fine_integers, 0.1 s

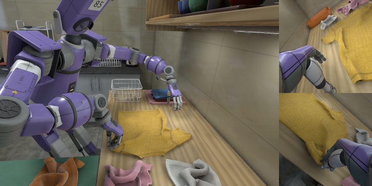R 337 -140 32, -22 -12 -97, 85 47 -25, 0, tips 15 42 126, 23 53 126, 3 51 127, -13 47 122. L 554 303 59, 0 0 -100, -59 81 0, 83, tips 15 2 125, 21 -96 125, 4 -96 125, -12 -97 121. Base. Camera 621 -663 528, -27 88 -38, 95 30 4
33673,-14043,3214,-15220,-25828,3317,0,1513,4155,12592,2260,5341,12626,333,5150,12733,-1288,4695,12179,55426,30323,5862,9688,-29884,-14,8329,1513,248,12466,2097,-9599,12524,405,-9562,12535,-1240,-9683,12138,0,0,0

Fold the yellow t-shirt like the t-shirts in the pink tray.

33647,-14059,3190,-15221,-25826,3320,0,1695,6907,11533,2000,3875,12004,461,4142,12204,-1286,4746,12175,55443,30383,6250,9684,-29881,-15,8323,1442,239,12472,2091,-9586,12526,400,-9583,12473,-1239,-9676,12138,-2,14,3
